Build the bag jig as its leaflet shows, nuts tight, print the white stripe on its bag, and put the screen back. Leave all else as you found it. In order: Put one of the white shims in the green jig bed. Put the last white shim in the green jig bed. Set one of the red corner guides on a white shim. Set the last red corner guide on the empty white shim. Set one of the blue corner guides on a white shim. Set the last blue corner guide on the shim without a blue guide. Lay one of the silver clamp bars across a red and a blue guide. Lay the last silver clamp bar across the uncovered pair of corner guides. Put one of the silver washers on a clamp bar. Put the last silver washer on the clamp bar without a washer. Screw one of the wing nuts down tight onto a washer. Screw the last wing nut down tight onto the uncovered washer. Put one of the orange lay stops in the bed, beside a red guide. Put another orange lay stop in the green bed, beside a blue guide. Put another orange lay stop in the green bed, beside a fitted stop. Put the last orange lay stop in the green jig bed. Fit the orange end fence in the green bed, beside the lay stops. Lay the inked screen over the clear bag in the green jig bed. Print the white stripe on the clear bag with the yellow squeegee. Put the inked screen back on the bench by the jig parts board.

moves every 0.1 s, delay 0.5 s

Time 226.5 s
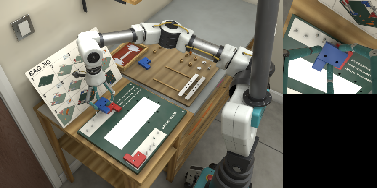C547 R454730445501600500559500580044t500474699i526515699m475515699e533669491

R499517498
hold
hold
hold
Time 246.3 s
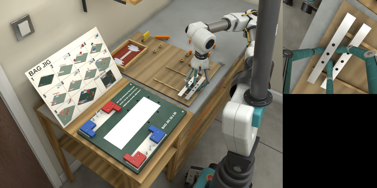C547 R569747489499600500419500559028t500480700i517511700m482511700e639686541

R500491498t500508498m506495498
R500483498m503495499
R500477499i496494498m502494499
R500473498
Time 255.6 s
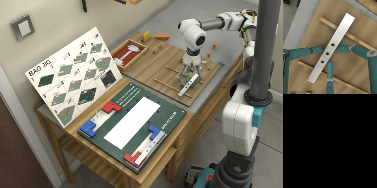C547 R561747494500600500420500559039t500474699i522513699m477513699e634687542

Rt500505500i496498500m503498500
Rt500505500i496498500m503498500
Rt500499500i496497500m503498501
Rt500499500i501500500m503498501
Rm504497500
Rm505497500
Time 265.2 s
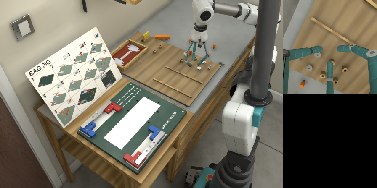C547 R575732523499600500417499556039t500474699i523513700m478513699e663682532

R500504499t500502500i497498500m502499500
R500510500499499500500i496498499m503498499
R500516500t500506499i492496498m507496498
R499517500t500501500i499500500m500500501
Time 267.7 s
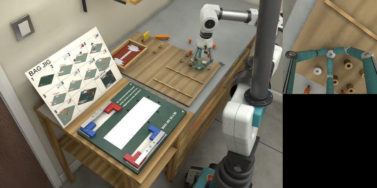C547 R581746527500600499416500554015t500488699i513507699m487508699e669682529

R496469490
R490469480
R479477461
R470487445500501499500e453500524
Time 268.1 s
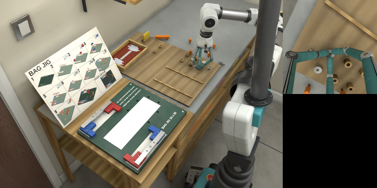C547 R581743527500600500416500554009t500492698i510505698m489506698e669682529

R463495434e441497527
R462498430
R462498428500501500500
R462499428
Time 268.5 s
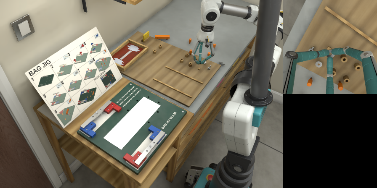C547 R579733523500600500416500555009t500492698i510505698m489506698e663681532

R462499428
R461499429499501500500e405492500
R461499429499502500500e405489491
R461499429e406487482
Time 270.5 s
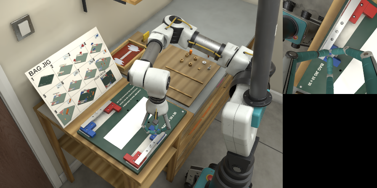C547 R515731408501600500419501559009t500492698i510505698m489506698e535666494

hold
R500499499
hold
R501502498
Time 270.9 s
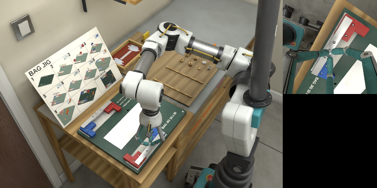C547 R510735399500600499420501560009t500492698i510505698m489506698e530667486

R502504497
R502506497
R501505498
R501506499
R501507499
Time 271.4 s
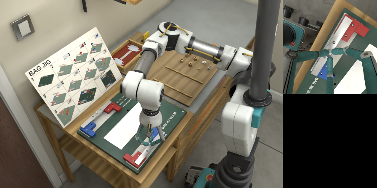C547 R510735399500600499420501560009t500492698i510505698m489506698e530668486

R501509499
R501509499
hold
R500503499
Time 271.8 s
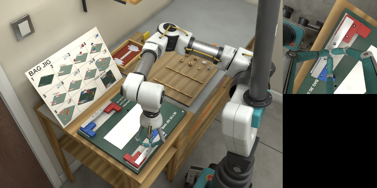C547 R510737399500600499420501560009t500492698i510505698m489506698e530669486

hold
hold
hold
hold
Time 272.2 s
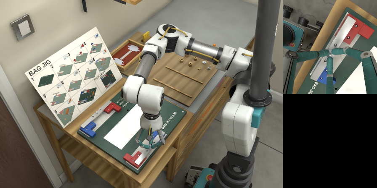C547 R511740399500600499420501560009t500492698i510505698m489506698e530670486

R500499498t500498500i499500499m501499499
Rt500492501i504503500m496502500
Rt500488501i508505501m493504501
R501498499t500489502i508505502m493504502
R501497499t500495501
R501489499
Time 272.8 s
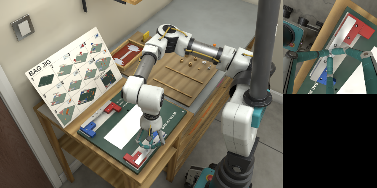C547 R511740399500600499420501560009t500492698i510505698m489506698e530670486

R502482501m499501500
R508477513500501500500
R518478529
R527485548500502500500
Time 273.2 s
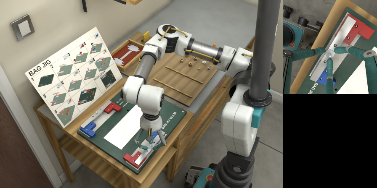C547 R511740399500600499420501560028t500479700i518510699m483510699e530670486

R535491559500503500500
R539497566e545503563
R540499567501503499500
R539499567501503499500
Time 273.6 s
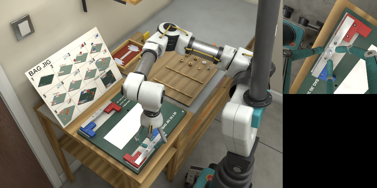C547 R512734401500600499420501560030t500479700i518510700m482511699e532667490

R539499566501503499500
R539499566501503499500
R540500567501503499500e580511551
R539499566501503499500e587510546
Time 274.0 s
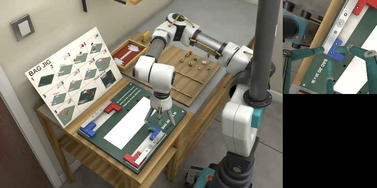C547 R523732422499600499422500562030t500479700i518510700m481511699e547668511

R539499566501503500500
R539499566501503500500
R539499567501503499500
R539499567501503499500
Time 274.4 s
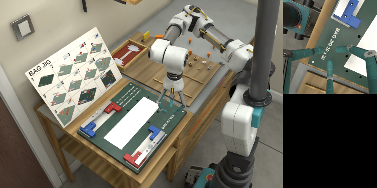C547 R537732445500600499424500565030t500479700i518510700m481511699e570671531

R539499566501503499500
R539499566501503500500
R539499566501503500500
R539499567501503499500
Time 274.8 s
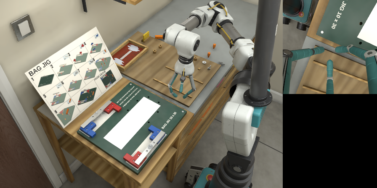C547 R550732469499600499426500568030t500479700i518510700m481511699e604676543

R539499567501503499500
R539499567501503499500
R539499566501503500500
R538499565502503500500e550503473
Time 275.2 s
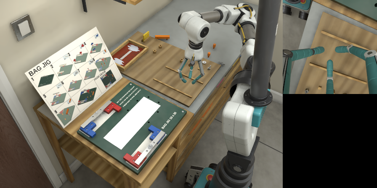C547 R562732490499600499429501570030t500479700i518510700m481511699e630680543

R536500561502503500500e540504475
R527506547e527505482
R518511530
R509511513
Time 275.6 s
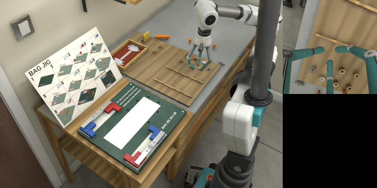C547 R577732516500600499432501573030t500479700i518510700m481511699e664681532

hold
hold
hold
R499504499500498500500
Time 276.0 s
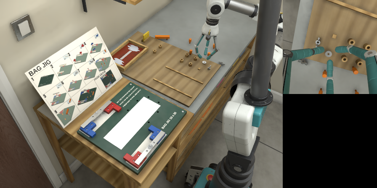C547 R589733536499600499434500575030t500479700i518510700m481511699e675683525

R498511499500496500500
R498516499500495500500
R499518499500496500500
R500517499500497500500
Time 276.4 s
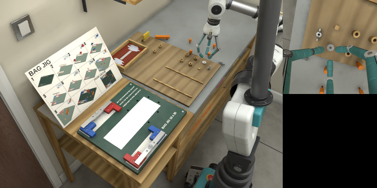C547 R590736539500600500434500575030t500479700i518510700m481511699e676683524

R500516499
R500512499
R500509498
R500505498
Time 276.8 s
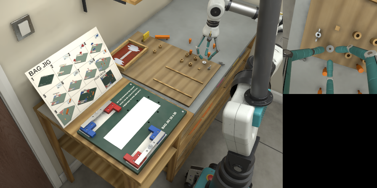C547 R590739539500600500431500573030t500479700i518510700m481511699e676683524

R500502498
hold
R500499499
hold
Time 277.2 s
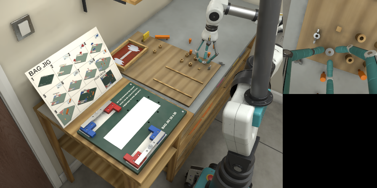C547 R589745539500600500429500571030t500479700i518510700m481511699e677682524

hold
hold
Rt500505500i495497500m504497500
hold
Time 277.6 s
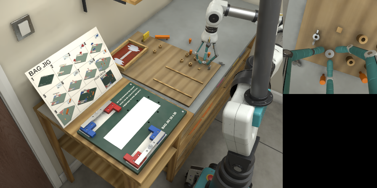C547 R589747539500600500429500571030t500479700i518510700m481511699e677682523

Rt500505500i495497500m504497500
Rt500505500i495497500m504498500
Rt500505500i495497500m504498500
Rt500501499i498499499m502499499
Rt500505498i493497497m507496497
Rt500506498i492496497m508496497
R500495499m507496498
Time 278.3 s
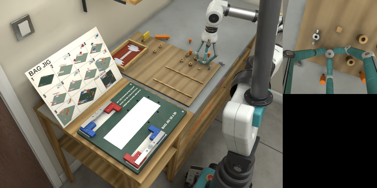C547 R590747539500600500429500571019t500484700i513507700m486508700e677682523

R500488499i494497498
R500480499
R500473498t500502499i498499499m503499499
R497470496
R491468492
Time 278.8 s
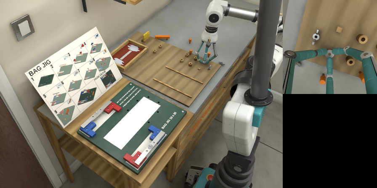C547 R589746539500600500429500571009t500489699i509505698m489506698e677682523

R476472482
R458481471500501500500
R444491461
R437497456500502499500
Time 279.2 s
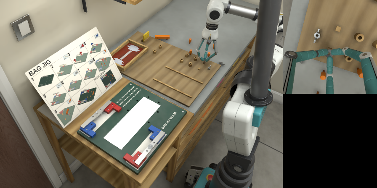C547 R589740539500600500429500571009t500489699i508505699m490506699e676682524

R436498455500502500500e428496529
R435499454500502500500
R435499455
R435499455500502501500
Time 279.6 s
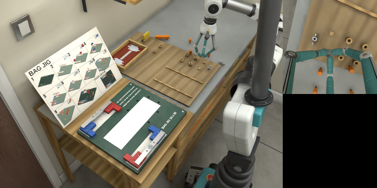C547 R580732533500600500430500571009t500489698i509505699m490506699e663682532

R436499455e421496507
R436498454500502501500e421494501
R436498454e421494495
R435499455500502501500e422495489
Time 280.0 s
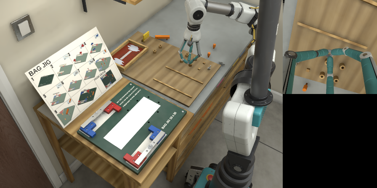C547 R561731520501600500431500573009t500489698i509505699m490506699e643681540

R436499455e426495484
R436499455500502501500
R436499455
R436499455
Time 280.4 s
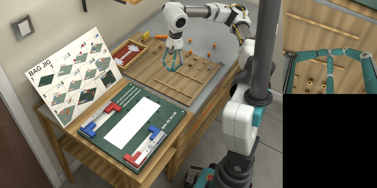C547 R535731502501600500433500574009t500489698i509505699m490506699e607678543

R436499455500501501500
R436499455500502501500
R436499455i497498499m503498499
R436499456500502501500t500502499i496498498m504497498
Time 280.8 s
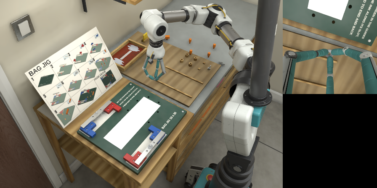C547 R513731487501600500434500575009t500489698i509505699m490506699e580676536

R436499455t500503499i496497498
R436498455500502501500
R436498456
R438499457
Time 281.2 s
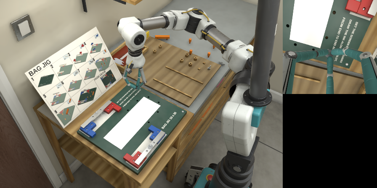C547 R490731472501600500436501576009t500489698i509505699m490506699e557675522

R447502463501501502500
R462508473
R479510485
R491508494t500502499i497498499m503498499
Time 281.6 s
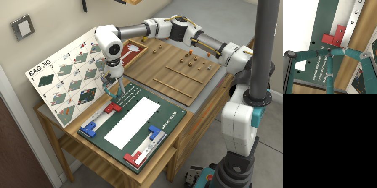C547 R468732457502600499437501578009t500489698i508505698m490506698e538673502

Rt500502500
hold
Ri497499499
Rm502499499
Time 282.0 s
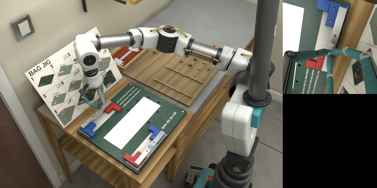C547 R451733445501600500438501579009t500489698i508505698m490506698e529673484

hold
hold
R502498499
hold
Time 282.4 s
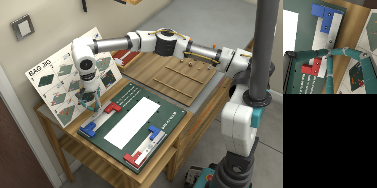C547 R449735445500600500438500578009t500489699i508505698m490506698e529674484

hold
hold
hold
R501502498499500500500
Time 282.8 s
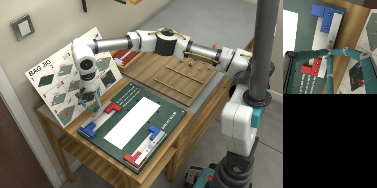C547 R449735445500600500438500578009t500489699i508505698m490506698e529674484

R502504497
R502506497
R501506497
R501506498
R501507498
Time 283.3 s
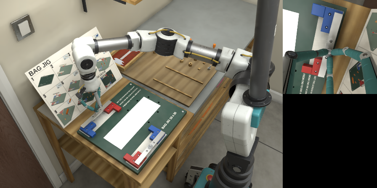C547 R449735445500600500438500578009t500489699i508505698m490506698e529674485

R501508499
R501509499
hold
R500503499
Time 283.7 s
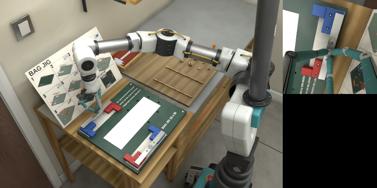C547 R450737444500600499438501579009t500489699i508505698m490506698e529675485

hold
hold
R500500499m503498499
Rt500499500i501500500m501500500
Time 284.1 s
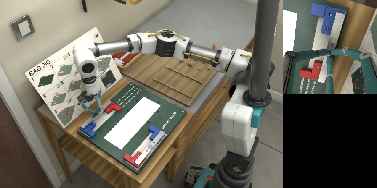C547 R450740444500600499438501578009t500489699i508505698m490506698e529677486

R500499499t500493501i506503501m496503501
Rt500490501i510505501m492504501
Rt500490501i509505501m492505501
R501497498
R501490498t500499500
R503482500m499500500
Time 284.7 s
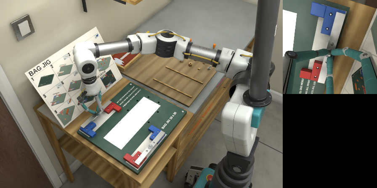C547 R450740444500600499438501579009t500489699i509505698m490506698e529677485

R514476506
R529477515500499500500
R545484525500498500500
R557492532500497500500
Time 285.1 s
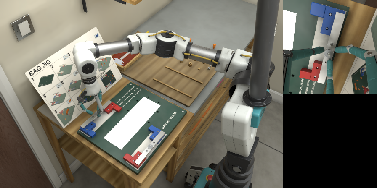C547 R450740444500600499438501578030t500478700i518510699m482511699e529676485

R565497536500497499500
R567499537500497499500
R568499536500497499500
R567499536500496499500
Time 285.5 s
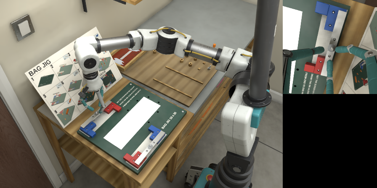C547 R453734446500600499438500578030t500478700i519511699m481511699e531673490

R567499536500496499500e555504546
R566499536500496498500e558504542
R566499536500497498500e561503538
R566499536500497498500
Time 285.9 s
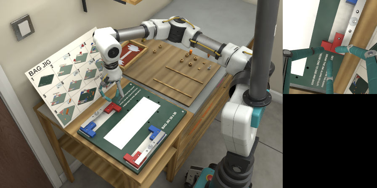C547 R477732460499600499435500576030t500478700i519511699m481511699e550675516

R567499536500497499500
R567500536500497499500
R567499536500497499500
R566499536500496499500
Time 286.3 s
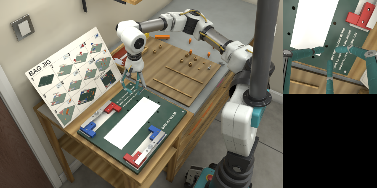C547 R500732473499600499431500573030t500478700i519511699m481511699e570676531

R566499536500496499500
R566499536501496499500
R566499536501497499500e588503498
R566499535500497499500e589502490
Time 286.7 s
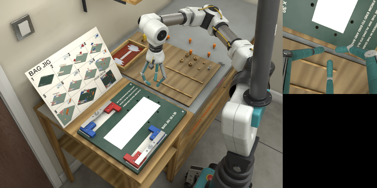C547 R523732486499600499429500570030t500478700i519511699m481511699e595678541

R566499535500497499500
R566499536500497499500
R566499536501497499500
R566499536501497499500
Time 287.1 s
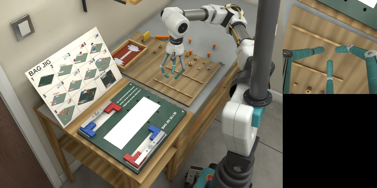C547 R543732497499600499426500567030t500478700i519511699m481511699e616680544

R564499535501496499500e576503458
R560502532e566505457
R543510523500498499500
R525517513
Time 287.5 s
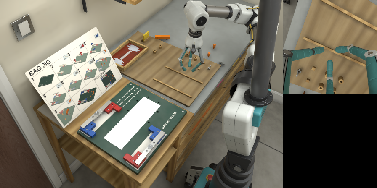C547 R569732512499600499423500564030t500478700i519511699m481511699e655681536

R510515504
hold
hold
hold
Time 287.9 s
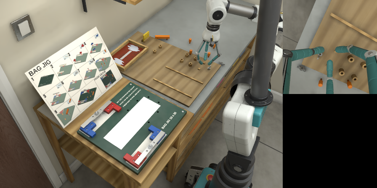C547 R590733524500600499421500561030t500478700i519511699m481511699e678682522

hold
hold
hold
R499499499
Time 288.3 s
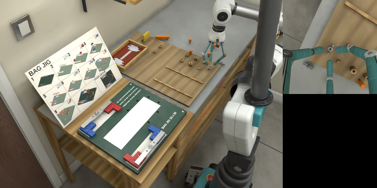C547 R595737526500600499420501561030t500478700i519511699m481511699e681682520

hold
hold
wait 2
R500504499500499501500t500502500i498499500m501499500
R499511500t500506498i493496498m506496498
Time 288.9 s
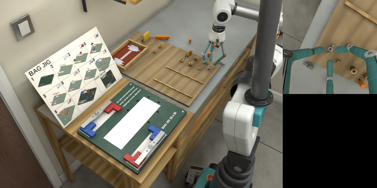C547 R594737526501600499421501561030t500478700i519511699m481511699e681682520

R500516500t500502500i498499500m501499500
R500518500501500500500t500502500i498499500m502499500
R500517500t500498501i502502501m499501501
R500515499
R500512499
